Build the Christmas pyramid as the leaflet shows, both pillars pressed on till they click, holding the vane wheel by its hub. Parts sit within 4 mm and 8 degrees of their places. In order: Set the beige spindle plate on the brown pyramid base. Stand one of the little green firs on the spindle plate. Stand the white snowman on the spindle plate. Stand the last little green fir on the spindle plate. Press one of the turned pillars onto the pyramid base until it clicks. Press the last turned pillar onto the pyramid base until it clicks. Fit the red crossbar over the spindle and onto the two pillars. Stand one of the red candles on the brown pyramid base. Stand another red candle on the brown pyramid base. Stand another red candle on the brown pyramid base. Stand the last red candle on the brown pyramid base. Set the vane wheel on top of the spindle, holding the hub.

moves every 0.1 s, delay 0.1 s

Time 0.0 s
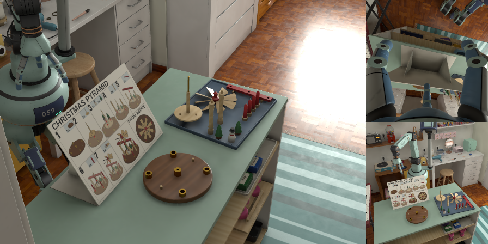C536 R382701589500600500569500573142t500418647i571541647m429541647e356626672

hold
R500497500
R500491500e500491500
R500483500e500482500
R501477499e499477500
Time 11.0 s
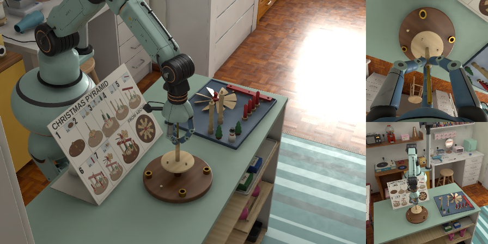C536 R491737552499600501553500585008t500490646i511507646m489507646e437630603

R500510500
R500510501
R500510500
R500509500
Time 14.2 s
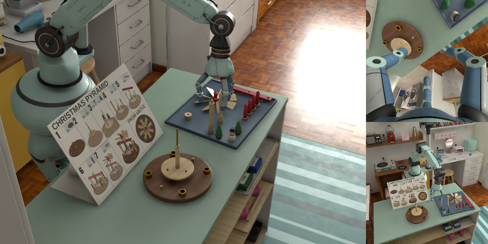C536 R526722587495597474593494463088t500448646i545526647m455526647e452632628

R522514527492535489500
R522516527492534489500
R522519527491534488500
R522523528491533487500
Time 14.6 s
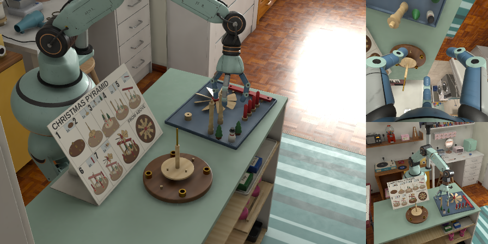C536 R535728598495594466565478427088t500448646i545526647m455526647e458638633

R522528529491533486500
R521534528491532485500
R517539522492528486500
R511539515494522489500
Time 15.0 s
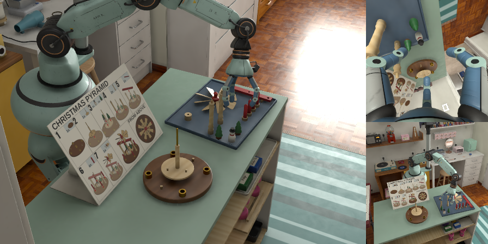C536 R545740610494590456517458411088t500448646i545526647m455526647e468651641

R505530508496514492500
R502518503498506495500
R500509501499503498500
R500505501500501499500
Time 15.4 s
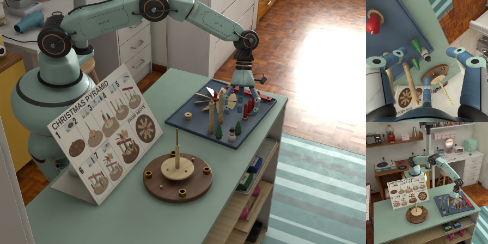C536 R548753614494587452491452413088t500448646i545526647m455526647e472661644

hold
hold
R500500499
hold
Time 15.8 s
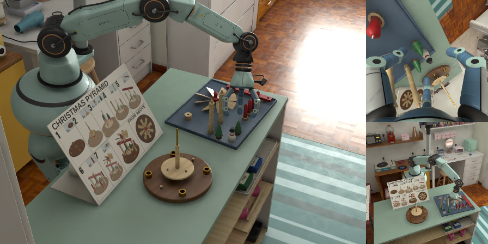C536 R548754614494588452489452413088t500448646i545526647m455526647e473662645

R500502500t500506500i495497500m505497500
R499509500t500512500i490494500m510494500
R498517499t500512500i490494500m510494500
R499524499t500512500i490494500m510494500
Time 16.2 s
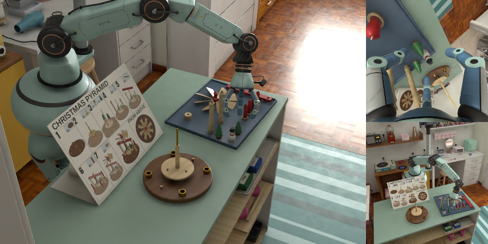C536 R547756614494588452489452413079t500453646i542524647m458524647e473663644

R500526499t500512500i489494500m511494500
R500521500t500512500i489494500m511494500
R500513500t500512500i489494500m511494500
R500508500t500512500i489494500m511494500
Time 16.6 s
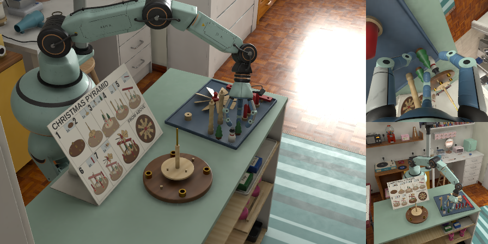C536 R547766614494587452489452413050t500468646i529517647m471517647e475669644

R500504500t500512500i489494500m511494500
R500502500t500512500i489494500m511494500
Rt500501500i498499499m503498499
Rt500505498i493496497m507496497
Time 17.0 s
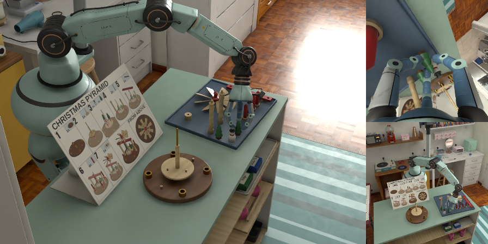C536 R547768614494588452489452413019t500484647i516509647m484509647e475670644

Rt500502499i497498499m503498499
Rt500506498i493496497m507496497
Rt500508497i490494495m510494495
R500498500t500509496i488493494m512493494
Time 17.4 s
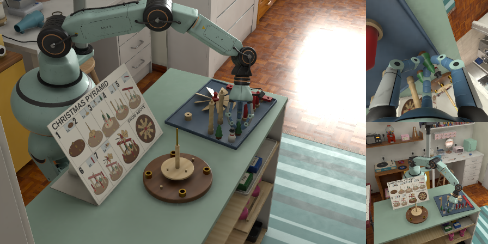C536 R547768614494588452489452413017t500484646i515509646m485508646e475670644

R500489500
R499477500i489494495
R499465499
R498459495
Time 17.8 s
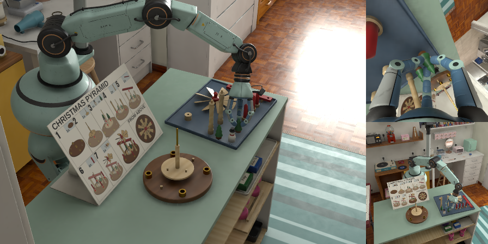C536 R547763613494588452489452413015t500485646i514508646m486508646e474666644

R490463483
R481473470499500501500
R472483460
R465490457499500500500
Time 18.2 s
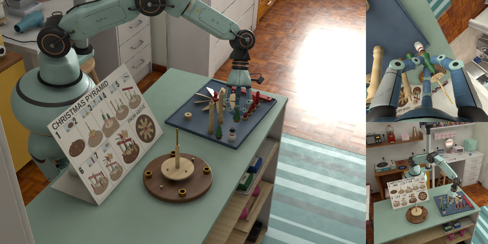C536 R541747604494587451490451413015t500485646i514508646m486508646e467650638

R461495457499500500500
R458498458
R457501461499500501500
R456502463498500501500
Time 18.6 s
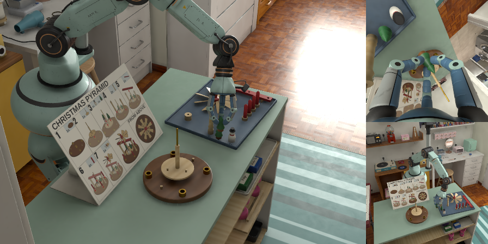C536 R526745588494587451490450414015t500485646i514508646m486508646e460640631

R454503464
R454504465
R456506468
R461507473499500500500
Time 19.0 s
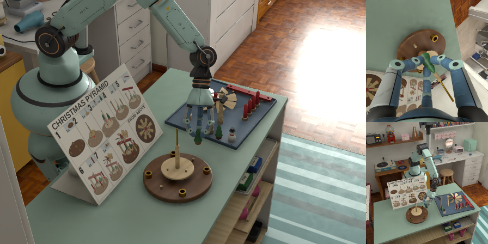C536 R506746572494586449490449415015t500485646i514508646m486508646e451632624

R471507482
R483507490
R492506495
R498504499
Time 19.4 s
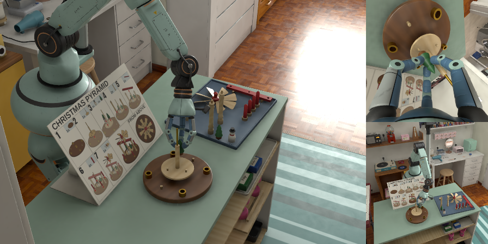C536 R493750563494586449490448415015t500485646i514508646m486508646e446629619

R499502500
hold
R500500500
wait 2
R501503500499500500500
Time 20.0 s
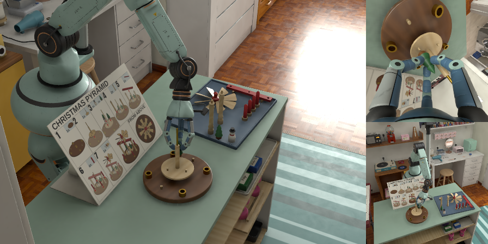C536 R492751563494586448490448415015t500485646i514508646m486508646e446629619

R501507501
R501508501
R501508501
R501508500
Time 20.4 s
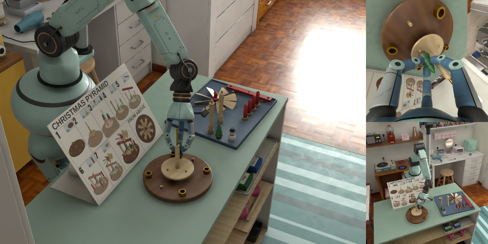C536 R492753563494585448490447415015t500485646i514508646m486508646e447631618

R500508500
R500506500
R500504500
hold
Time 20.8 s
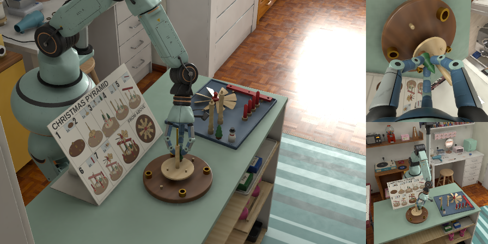C536 R493756563494585448490447415015t500485646i514508646m486508646e449633618

hold
hold
Rt500504498i494497497m506497497
R500499500t500499500i499500500m501500500
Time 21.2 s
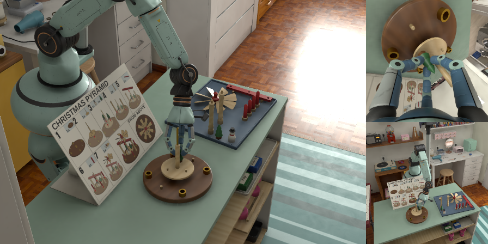C536 R493757563494585448490447415015t500485646i514508646m486508646e449633618

Rt500498500i502501500m498501500
Rt500496500i504502500m496502500
Rt500489500i509505500m491505500
R500498500t500477500i520511500m481511500
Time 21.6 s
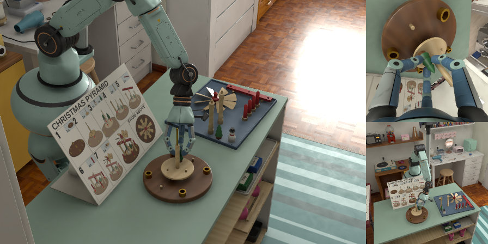C536 R493756563494585448490447415021t500482646i516510646m484509646e449633618

R500489500t500469500i527516500m473516500
R500478501i522513500
R501471501500501499500t500486500
R504467502501503498500
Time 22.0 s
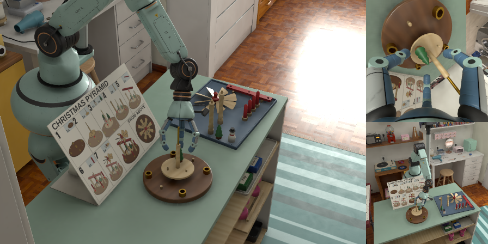C536 R493750563494585448490447416080t500451647i541524647m459524647e447630619

R517468507505508494500
R531471513509514490500
R541478519514521486500
R545485525517527484500
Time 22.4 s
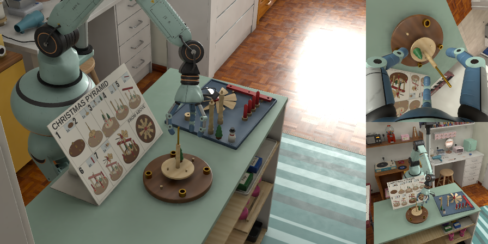C536 R502737568497590457471458414087t500449647i544526647m456526646e442625622

R543491528519529484500
R540495529520531485500
R536499529521532488500
R535503531522532490500
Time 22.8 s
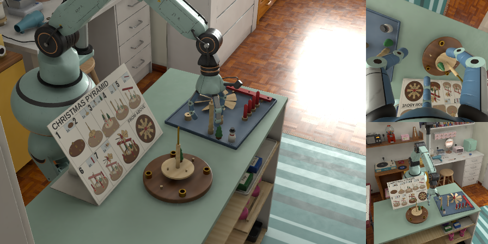C536 R521733580505598483429491430087t500448647i544526647m456526646e446629621

R534508533523532492500
R532512534524532494500
R528519532522529497500
R523527528520526499500
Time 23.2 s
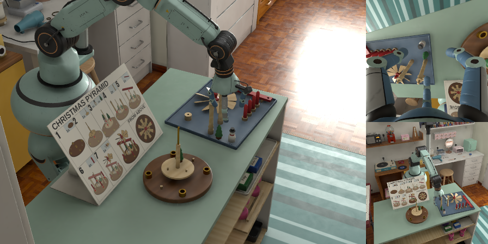C536 R537738597515598515404518478087t500448647i545526647m456526646e455639618

R513535516517521500500
R504538504513516501500
R499532499509510501500
R499522499505506500500
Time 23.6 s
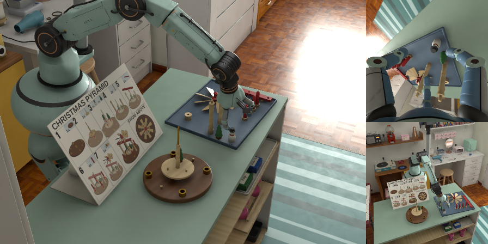C536 R541751602519594529402518504087t500448647i545526647m456526646e459647615

R499512500
R499506500501501500500
R500503500
hold
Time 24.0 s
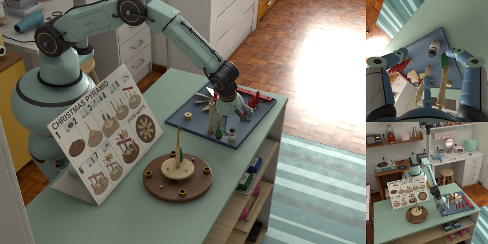C536 R540755602520593531402518508087t500448647i545526647m456526646e460651613

hold
hold
R498508499t500512500i490494500m511494500
R498516498500500499500
R499521498t500512500i490494500m510494500
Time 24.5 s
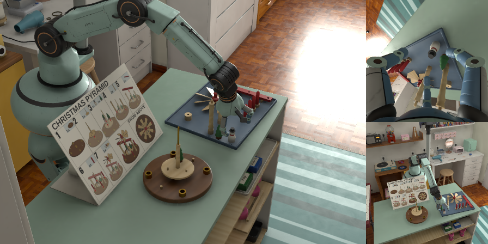C536 R540757602520593531402518508084t500450647i543525647m457525646e461652613

R500521499t500512500i490494500m510494500
R500517500t500513500i490494500m510494500
R500510500t500513500i489494500m510494500
R500505500t500513500i489494500m510494500
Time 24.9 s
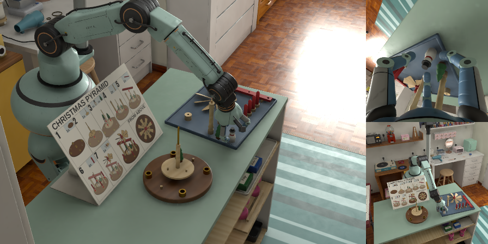C536 R540765601520593532402519508052t500467647i530518647m470517646e462657612

R500504500t500513500i489494500m510494500
Rt500513500i489494500m510494500
Rt500506500i489493500m510494500
Rt500505500i495497500m505497500
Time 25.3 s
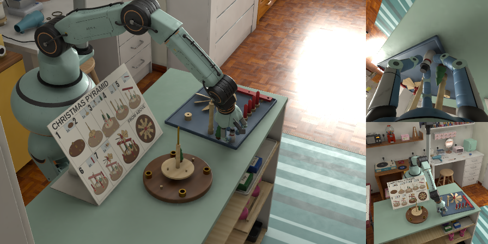C536 R540767601521593531402519508024t500483647i518511647m481511647e463658611

Rt500503499i498499499m502499499
Rt500507497i495498497m505497497
Rt500508496i492495495m508495495
R500498500499500500500t500509495i490494494m510494494
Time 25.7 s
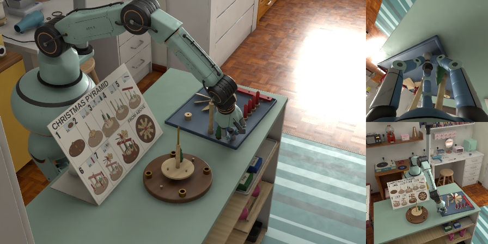C536 R540767601521593531402519508014t500487647i514508647m485509647e463658611

R499489498497499501500
R498480494495498502500t500507496i492494495
R495479482490495505500
R492485469484492508500
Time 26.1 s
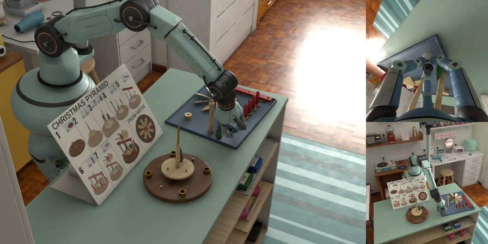C536 R539761599518595526402517505012t500488646i512507646m486508646e462653613

R490500461481492510500
R490512461482492511500
R493516472488494508500
R496514484494497503500
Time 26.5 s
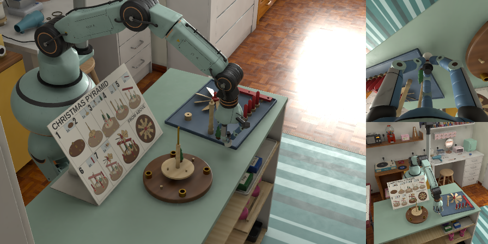C536 R535761584504600506400504492012t500488646i513507646m486508646e463657612

R498510493
R499506497
hold
hold
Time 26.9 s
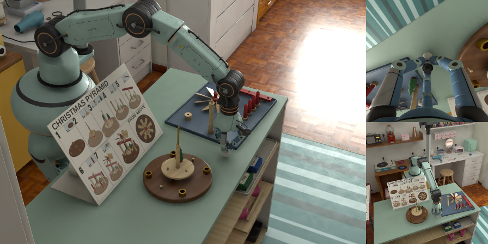C536 R534766580501600501401501489012t500488646i513507646m486508646e464660611

hold
R500504501499500500500
R501507501
R501508501
R500506500i492496496
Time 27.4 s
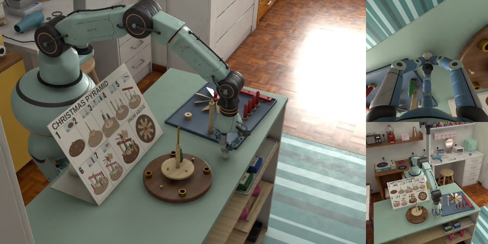C536 R534767580501600500401501489012t500488646i513507646m486508646e465661612

R500505500
R500504500
hold
hold
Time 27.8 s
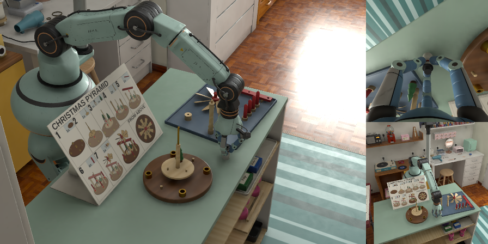C536 R534769580501600499401501489012t500488646i512507646m486508645e465662611

R500501500t500504498i496498498m504497498
Rt500501500i499500500m500500501
Rt500498500i502501500m498501500
Rt500496500i504502500m496502500
R500501500t500487500i510505500m491505500
R500498500t500473500i523513500m477513500
R500489500t500467500i529517500m471517500
R500479500501500500500t500473500i523514500m478513500
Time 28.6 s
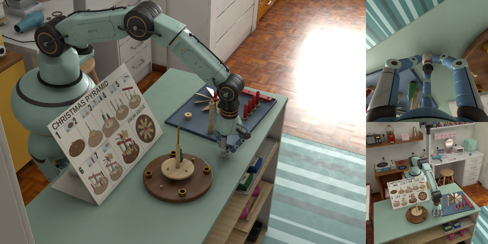C536 R534769580501600500401501489046t500469646i527515646m472516646e465661612

R500473499505499499500t500485500i513508500m488507500
R499473498510498497500
R498481496519495494500
R497490495525494492500
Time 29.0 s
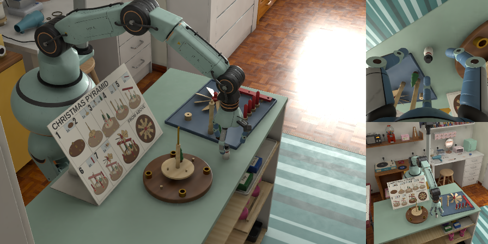C536 R534759580503600507401504487086t500449646i544526646m456526646e462657610

R498498496521495493500
R499501498511497495500
R500502500505499497500
hold
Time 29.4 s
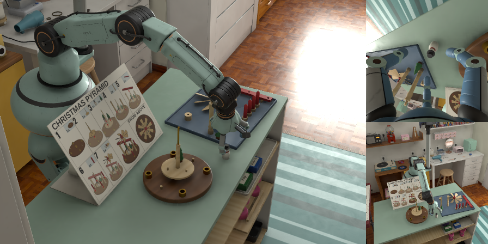C536 R533756579511593534403518483087t500449646i545526646m456526646e459662601

hold
hold
hold
hold
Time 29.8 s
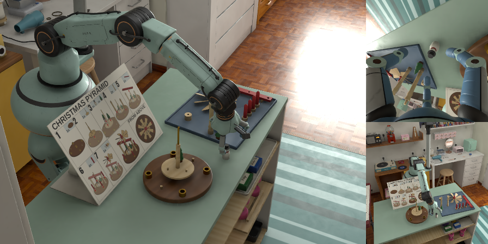C536 R533757579512593535403519483087t500449646i545526646m456526646e459663601

R499501501
hold
hold
R500500500500500501500
hold
